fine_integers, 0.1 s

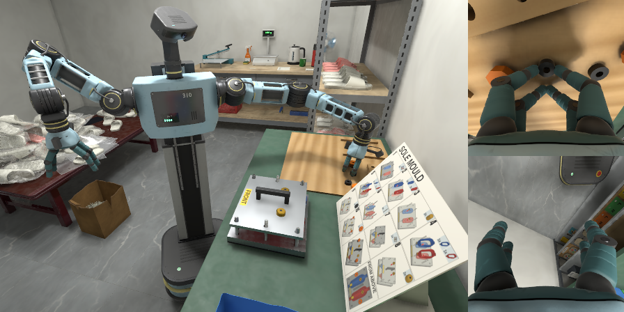R 302 -360 197, 0 0 -100, 0 100 0, 112, tips 19 -66 131, 19 66 131, -19 66 131, -19 -66 131. L 337 664 25, -10 -9 -99, 70 -71 0, 19, tips 19 18 130, 19 -17 131, -19 -5 130, -19 6 130. Base. Camera 1104 -11 603, -86 20 -48, 24 97 -3
30232,-35950,19747,-24,-31395,12,11170,1859,-6584,13116,1857,6569,13122,-1857,6569,13122,-1857,-6569,13122,33697,66375,2542,28539,11756,-1958,1929,1880,1836,13034,1857,-1714,13068,-1857,-496,13049,-1857,649,13031,0,0,0

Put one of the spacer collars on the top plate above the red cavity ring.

30253,-35937,19746,-24,-31398,0,11170,1859,-6583,13116,1857,6567,13122,-1857,6567,13122,-1857,-6567,13122,33727,66383,3686,28519,11736,-1965,429,1880,913,12731,1857,-106,12397,-1857,829,12372,-1857,-781,12287,1,-2,0
